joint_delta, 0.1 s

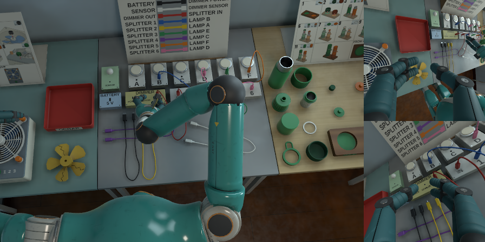R joints 147 42 -121 128 -131 70 69, 528 -50 138, 77 -1 -63, -29 -89 -34, 21, tips 0 -20 145, 12 18 146, -12 19 146. L joints 37 83 31 108 -69 100 -60, 438 361 277, 32 -47 -82, -17 -88 44, 22, tips 0 20 145, 12 -19 147, -12 -19 146. Torso joints 391. Base. Camera -19 -120 1270, 37 -3 -93, -8 -100 0

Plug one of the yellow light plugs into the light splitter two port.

R504456465514459513399501t500500500i500500500m500500500 L500499500500500500500499t500500500i500500501m500500500 B500500500
